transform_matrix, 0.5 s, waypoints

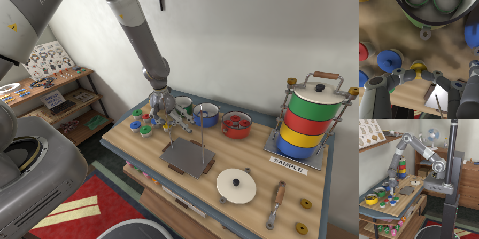R 548 62 60, 0 0 -100, 31 -95 0, 10, tips 0 -19 157, 30 120 161, 0 14 159, -30 121 160. Base. Camera 115 -411 582, 58 52 -62, 60 -79 -11
matrix: 0.951 0.309 -0.002 0.548 0.309 -0.951 0.003 0.062 -0.001 -0.004 -1.000 0.060; gripper: 0.010; thumb: 0.000 -0.019 0.157; index: 0.030 0.120 0.161; middle: 0.000 0.014 0.159; ring: -0.030 0.121 0.160
base: 0.000 0.000 0.000

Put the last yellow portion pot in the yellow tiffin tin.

matrix: 0.897 0.442 0.008 0.574 0.442 -0.896 0.046 0.099 0.028 -0.038 -0.999 0.125; gripper: 0.000; thumb: 0.000 -0.014 0.155; index: 0.030 0.105 0.171; middle: 0.000 0.006 0.156; ring: -0.030 0.107 0.170
